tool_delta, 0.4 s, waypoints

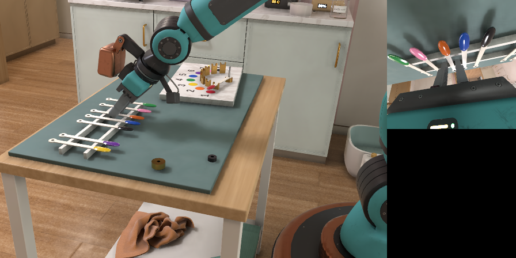R -165 381 914, -58 80 17, -28 0 -96, 19. Camera 1138, 2 42 91, 100 -4 0

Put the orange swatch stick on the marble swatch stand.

R500500501500500500491
